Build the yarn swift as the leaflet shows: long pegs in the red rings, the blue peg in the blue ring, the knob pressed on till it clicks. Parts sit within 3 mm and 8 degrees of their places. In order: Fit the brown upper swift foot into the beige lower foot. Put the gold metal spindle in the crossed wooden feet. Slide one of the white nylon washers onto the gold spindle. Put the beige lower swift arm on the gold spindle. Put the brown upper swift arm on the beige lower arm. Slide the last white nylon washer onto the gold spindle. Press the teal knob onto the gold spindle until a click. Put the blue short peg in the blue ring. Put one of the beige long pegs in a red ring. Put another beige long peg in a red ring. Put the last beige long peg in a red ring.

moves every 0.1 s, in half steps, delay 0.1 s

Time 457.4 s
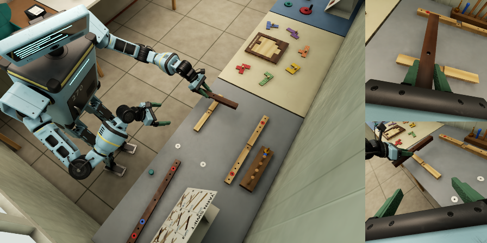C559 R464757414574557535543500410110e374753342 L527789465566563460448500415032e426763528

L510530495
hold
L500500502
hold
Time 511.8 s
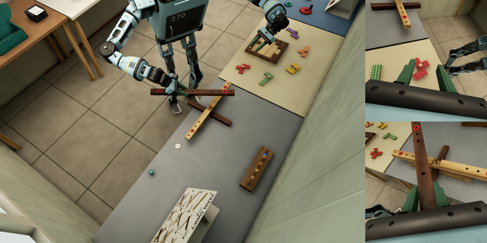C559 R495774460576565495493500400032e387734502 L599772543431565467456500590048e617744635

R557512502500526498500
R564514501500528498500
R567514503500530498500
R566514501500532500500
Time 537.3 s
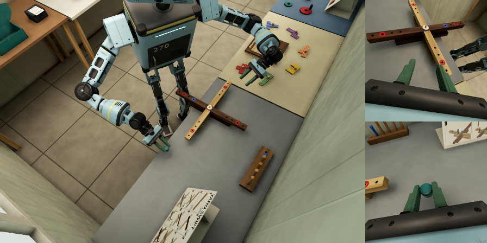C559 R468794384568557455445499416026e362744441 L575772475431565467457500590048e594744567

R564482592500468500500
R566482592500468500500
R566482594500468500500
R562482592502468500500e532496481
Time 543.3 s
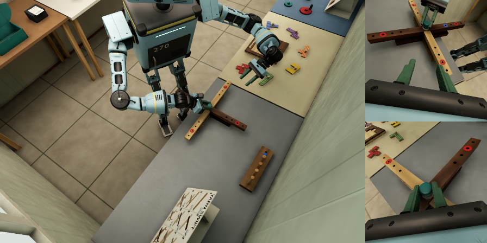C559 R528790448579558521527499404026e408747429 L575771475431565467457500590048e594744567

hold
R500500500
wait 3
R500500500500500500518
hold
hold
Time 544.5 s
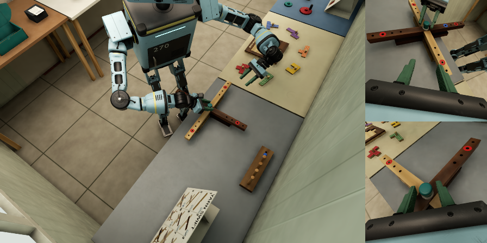C559 R528790448579558521527499404044e408747429 L575772475431565467457500590048e594744567

R492462499 L537508488498482500500
R488446497 L557510484498474502500
R484438498 L568514481498468502500
R481432496 L576514476498462502500
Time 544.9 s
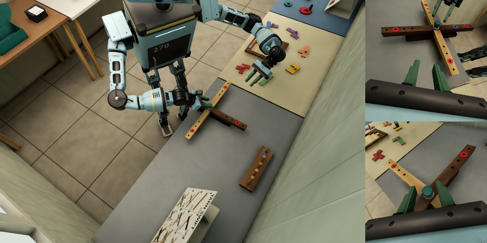C559 R526781447579558521527499404044e406744427 L585773473436564457444500583030e594744568

R483434496e484462486 L578516476498462502500
R487446495 L580514478496462502500
R490458497 L582516477496462500500
R494478499 L580516478498462500500
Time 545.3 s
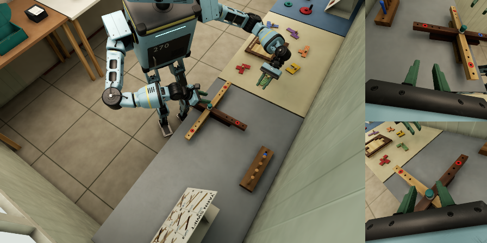C559 R522768446579558521527499404044e402737424 L602777468450562439423501564030e594744569

L582514475498460502500
L582514477496462502500
L584516477496462500500
L582514477498460500500
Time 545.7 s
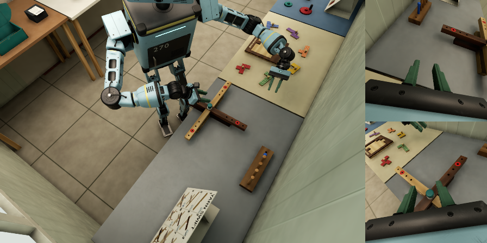C559 R522767446579558521527499404044e402736424 L620780463469560426408501540030e593746567

L582516479498460502500
L581514482496462502500
L575514482498466500500
L563512483498472500500
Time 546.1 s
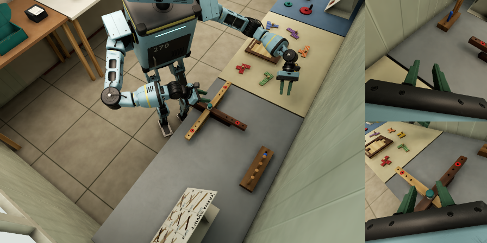C559 R522767446579558521527499404044e402736424 L637783459490558419401500512030e593747562

L547508489498478500500
L526506495500486500500
hold
L500500500
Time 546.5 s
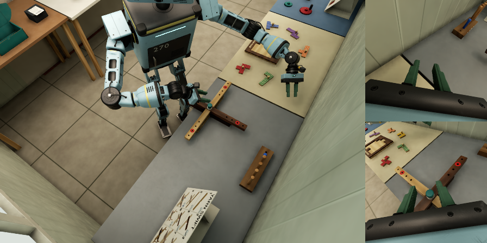C559 R522767446579558521527499404044e402736424 L646785457501557418400500498030e593748558

hold
hold
B503496495
B508489486
B513482477
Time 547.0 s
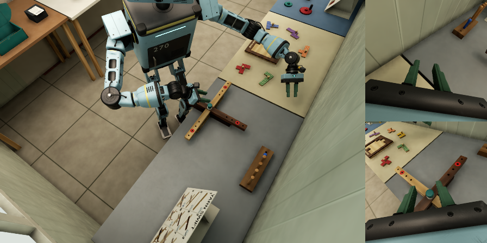C559 R521767446579558521526499403044e401736424 L645785456501557418400500499030e593748557

B518475469
B521470463
B523467459
B523466458
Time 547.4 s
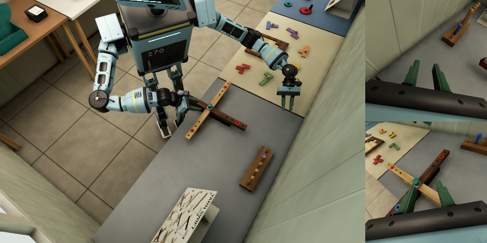C559 R507767430580558514518499402044e385736419 L631785429494557418400500508030e588748534

B522467460
B520470463
B517476469
B513482477
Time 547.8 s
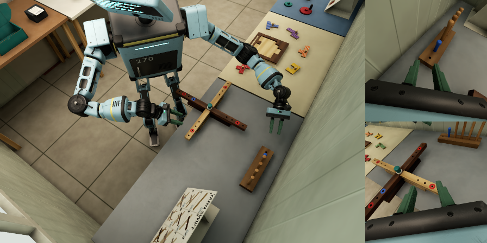C559 R484767409582558504506499400044e362736414 L607785394484558420402500520030e577748504

R504500504500500500500 B508489486
hold
hold
hold
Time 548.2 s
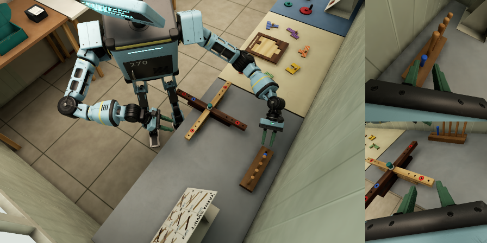C559 R474767402582557501501500400044e353736413 L597785381480558421403500524030e572748492

hold
hold
hold
hold
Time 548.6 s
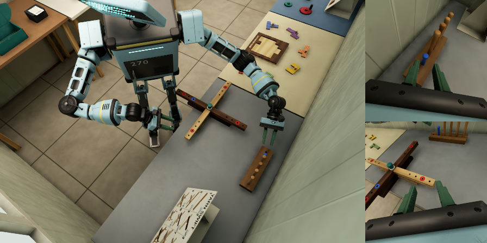C559 R475767403582557501501500400044e353736413 L598785382480558421403500524030e572748493

hold
L497514488
L496532476
L494546464
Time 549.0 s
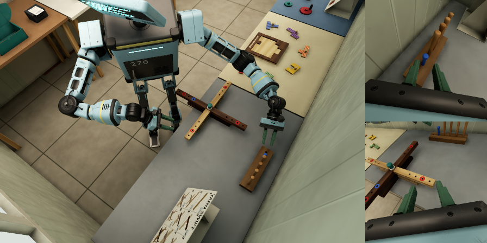C559 R475767403582558500501499400044e353736413 L598786381480557421403500524030e572748492

L494550458
L491548457
L490542459
L492530467500500500500
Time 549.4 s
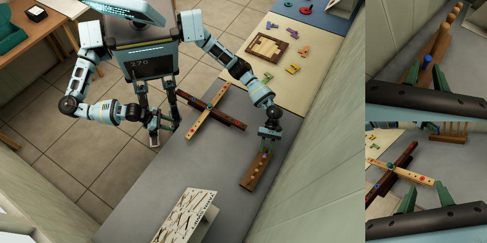C559 R475767403582558500501500400044e353736413 L596796373480557421403500524030e565751479

L494522477
L499510488
hold
L500500500
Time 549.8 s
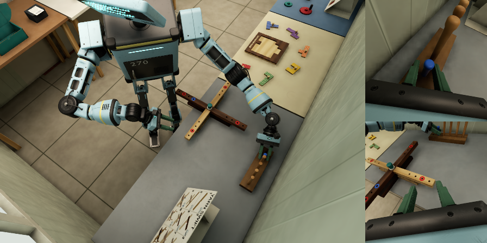C559 R475767403582558501501500400044e353736413 L595801368480557421403499524030e560750470

hold
L500500500500500500470
hold
L500500500
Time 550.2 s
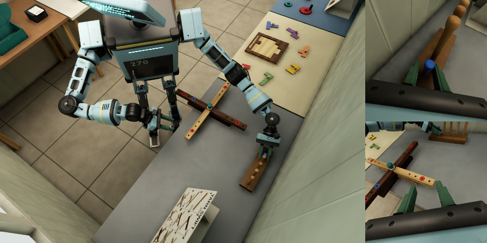C559 R475767403582557501501500400044e353736413 L595801368480557421403500524020e560750470

hold
hold
hold
R477500496 L500476500
R451500491 L496454504500502500500
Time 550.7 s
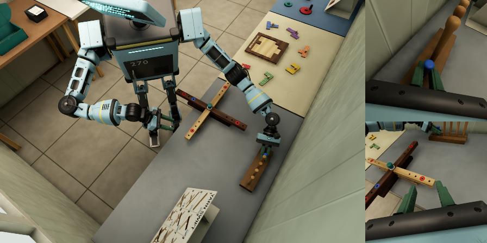C559 R475767403582558501501500400044e353736413 L595801368480557421403500524013e560750470

R426500488 L474444519500510498500
R414500485 L445450534500518500500
R424500486 L420462547498526500500
R440500488 L405470552498532500500
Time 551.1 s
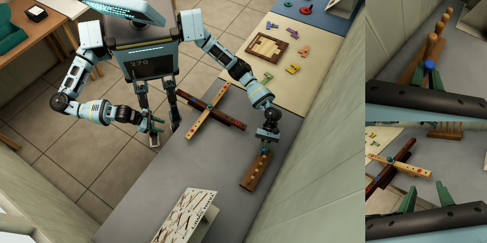C559 R461767401582557500501500400044e340734417 L589791371475558422405500531013e566750481

R469500495 L399470549500534502500
R492500499 L400460541500532502500
L403452532500528500500
L404448526498526500500
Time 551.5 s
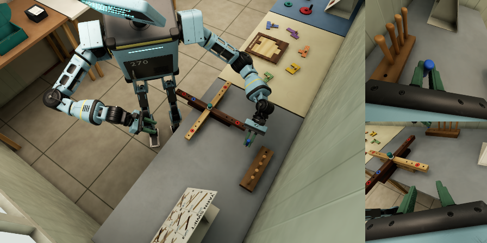C559 R453767399582557500501500400044e334733421 L568783381458557430414500552013e571750493

L402452528498526502500
L397460535500524502500
L400474541500520500500
L400484545500520500500
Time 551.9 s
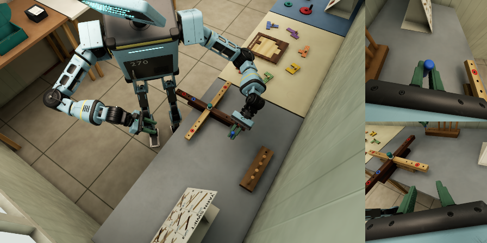C559 R453767399582557501501500400044e334733421 L546774387446557438425500566013e574747497

L402494546500518500500e498508516
L410500546500516502500
L426502540500514502500
L445502532500510500500
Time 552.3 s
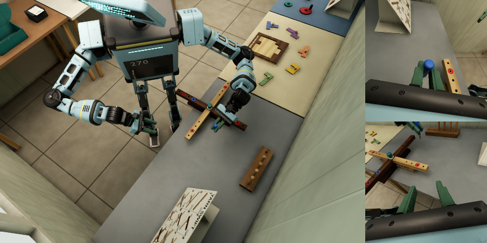C559 R453767399582557501501500400044e334733421 L525772397438557446435500576013e574748501

L470502517
L490500505
hold
hold
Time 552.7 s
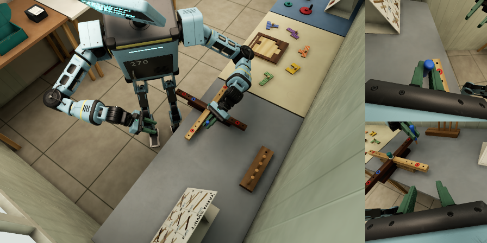C559 R453767399582557501501500400044e334733421 L517772401436557449438500578013e574748502

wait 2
B500499504
B500498511
R498500500 B501496519
B501495527
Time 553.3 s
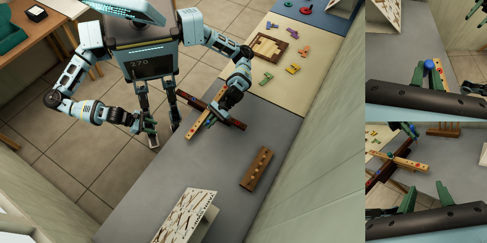C559 R455767399582557502503500400044e336733418 L519772403437557448436500577013e573748506

B501493535
B501492542
B502491549
B502490556
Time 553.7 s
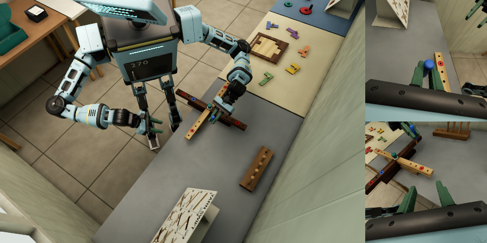C559 R462767400581557510512500401044e341733409 L526772410442557442429500571013e571748517

B503488561
B503487565
B503486571
B503486574
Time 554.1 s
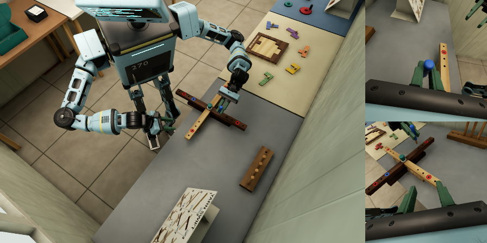C559 R477767405578557524530500405044e357733391 L538772425453557432418500557013e562748539

B503485578
B503485580
B504484583
B504484584
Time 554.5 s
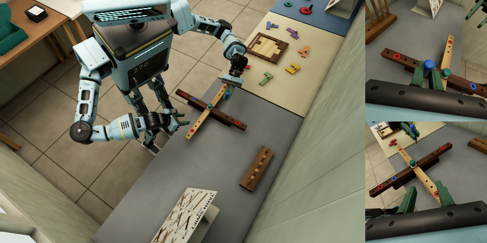C559 R494767414570557542551500414044e380733373 L549772448470557423407500536013e546748564

B504484584
B504484583
B503484581
B503485579
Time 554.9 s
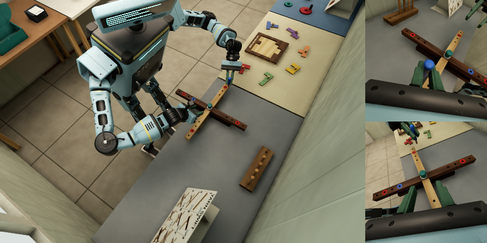C559 R512767430556557560573500432044e418733357 L555772478493557418400500509013e516748591

B503486576
B503486573
B503487569
B503488564
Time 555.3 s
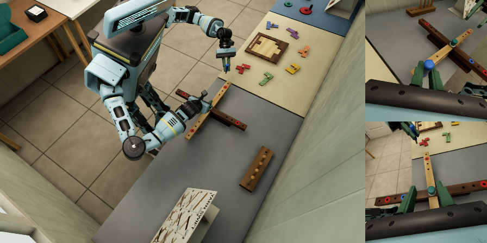C559 R521767444543558570585500448044e440733354 L553772500509557418401500489013e497748601

B503489558
B502490551
B501491545
B501492539
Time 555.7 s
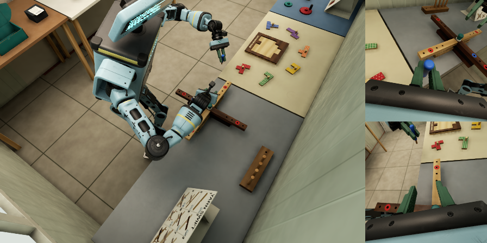C559 R527767458530557576593500464044e463733355 L549772519524557421404500471013e475748608

B501494532
B501496523
B501497515
B500499507
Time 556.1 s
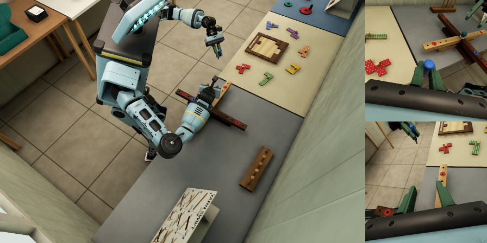C559 R529767466521557579597500474044e476733358 L544772529532557424408500461013e461748611

hold
hold
hold
hold
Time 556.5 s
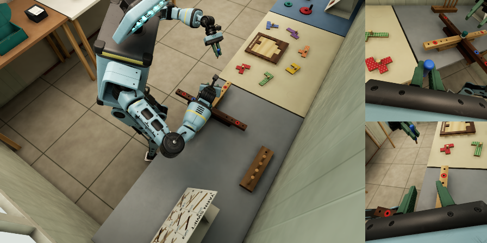C559 R529767467521557579597500475044e477733358 L544772530532557424408500461013e461748611

L484502482500504500500
L466504459500508500500
L449506439500512500500
L438506426500516500500
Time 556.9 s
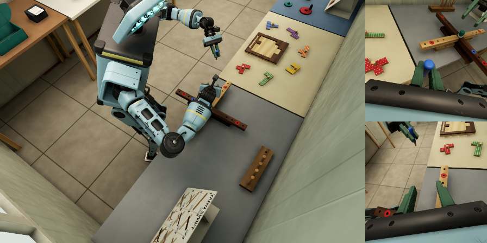C559 R529767467521557579597500475044e477733358 L541773526530557424407500463013e461749610

L429506417498518500500
L427508413498520500500
L427508413500520500500
L429506413500518500500
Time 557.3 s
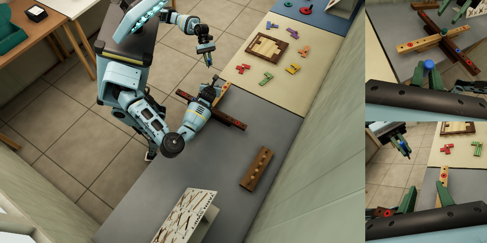C559 R529767467521557579597500475044e477733358 L526774509520557420403500475013e462754607

L427506413500518500500
L429508415500518500500
L427508415500520500500
L427506415498518500500
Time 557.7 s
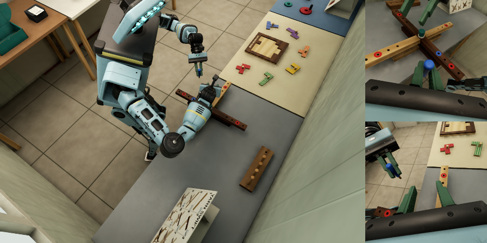C559 R529767467521557579597500475044e477733358 L511776490509557418401500489013e466762598

L429506419498518500500
L434506422500518500500
L447506437500514500500
L459504454500510500500
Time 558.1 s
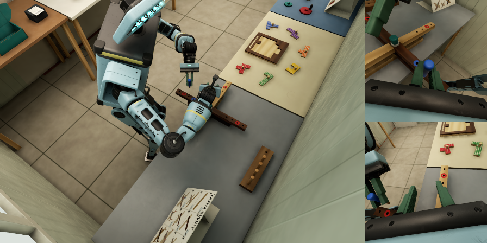C559 R529767467521558579597500475044e477733358 L495778472498556417400500503013e469771584

L477502476
hold
L500502500
hold
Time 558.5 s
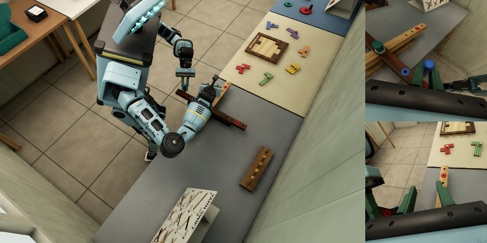C559 R529767467521557579597500475044e477733358 L490778465494556417400500507013e470774578

L504502498500500500509
L519506492
L537510484500500500509
L550514479500500500509
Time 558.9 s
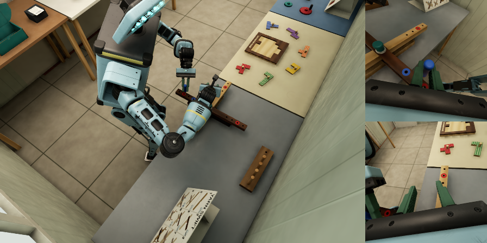C559 R529767467521557579597500475044e477733358 L491779465494556417400500507013e471774578

L554518476500500500509
L541522484
L521524492500500500509
L508516497
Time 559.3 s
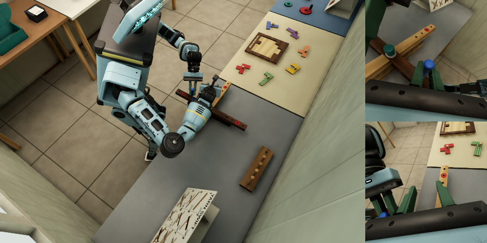C559 R529767467521557579597500475044e477733358 L502784460494556417400500507014e475774572

hold
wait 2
L498500500
L498502500
L498504500
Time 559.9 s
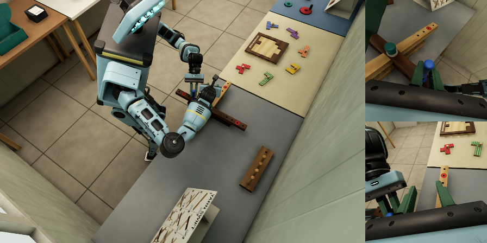C559 R529767467521557579597500475044e477733358 L502785460494556417400500507014e475774572

L498508500
L500508500
hold
L500500500
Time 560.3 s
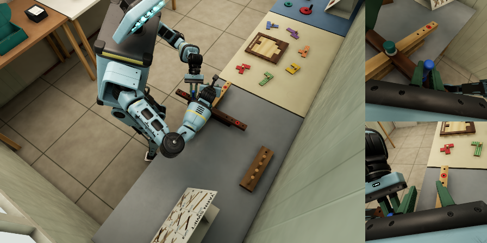C559 R529767467521557579597500475044e477733358 L502786460494556417400499507014e474775572

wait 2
L500502500
L500504500
L500508500
L500508500
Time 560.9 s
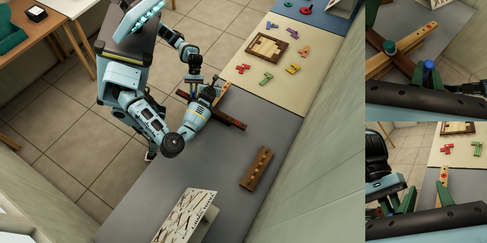C559 R529767467521557579597500475044e477733358 L502787460494556417400500507014e474775572

L500506500
hold
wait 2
L500502500
L500506500
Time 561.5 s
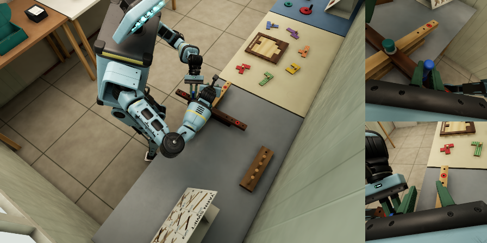C559 R529767467521557579597500475044e477733358 L502788460494556417400500507014e474775572

L500510500
L500510500
L500508500
L500508500
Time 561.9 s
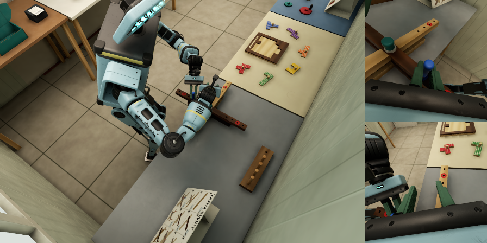C559 R529767467521557579597500475044e477733358 L502790460494556417400499507014e473775572

L500510500
L500510500
L500506500
hold
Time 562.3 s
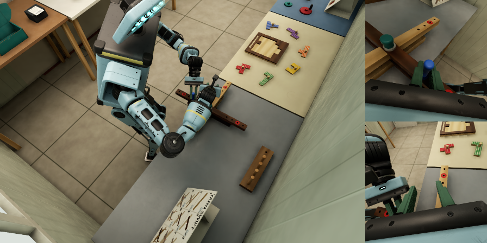C559 R529767467521557579597500475044e477733358 L502792460494556417400499507014e472776572

hold
L500500500500500500510
L500500500500500500503
hold
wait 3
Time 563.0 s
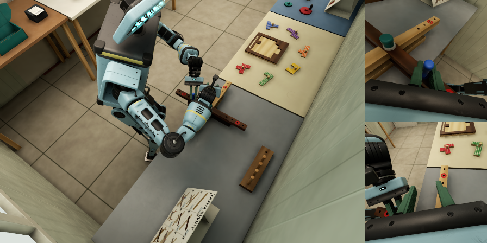C559 R529767467521557579597500475044e477733358 L502792460494556417400499507017e472776572

hold
hold
hold
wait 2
R510500481500508500486 L500500500500500500517
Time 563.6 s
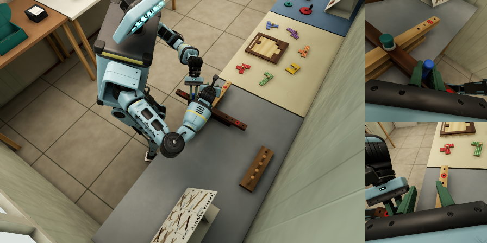C559 R529767467521557579597500475044e477733358 L502792460494556417400499507017e472776572

R524500457500516500500 L500498504
R533498434500522500500 L502486518
R542498419500528500500 L504472538
R547498411500532500500 L508462561
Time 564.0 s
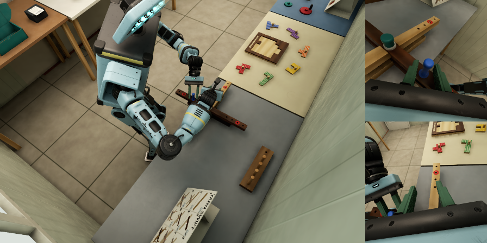C559 R533767459529558577594500465044e472732354 L502791462494556417400499507034e472775574

R550500404500534500500 L514460579
R550498404500534500500 L522468592
R550500402500534500500e467482475 L528480600
R548500402500534500500e470482479 L531486601
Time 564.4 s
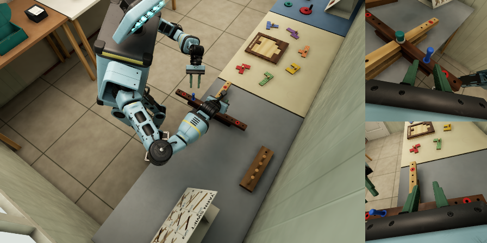C559 R544766438547558567582500443030e464729347 L505783478494556417400500507034e471768588

R546500401500534500500e470486481 L533488601
R542500399500536500500e470490483 L532486599
R538502398500536500500e470492485 L530488593
R534500398500536498500e472492487 L524488578
